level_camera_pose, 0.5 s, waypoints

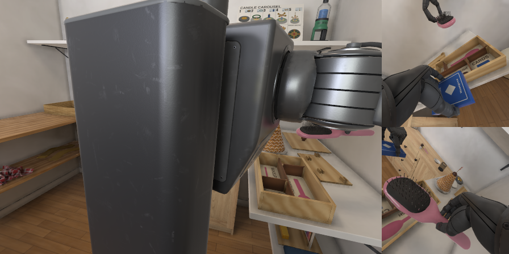R 500 151 588, -1 100 0, 0 0 100, 16, tips 13 23 105, 18 51 106, 3 52 104, -11 51 102, -23 48 92. L 196 221 731, -1 100 0, -100 -1 0, 43, tips 12 -2 105, 12 -78 106, 5 -37 53, -8 -36 47, -18 -35 43. Base. Camera 422, 1 27 96, 100 -4 0
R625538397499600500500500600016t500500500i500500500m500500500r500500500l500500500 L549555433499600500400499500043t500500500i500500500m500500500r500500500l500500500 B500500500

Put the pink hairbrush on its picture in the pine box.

R627535396499600500510500600001t500518494i499490496m500494498r500498500 L578580394500600500403500475028t500487500i501513501r500501500
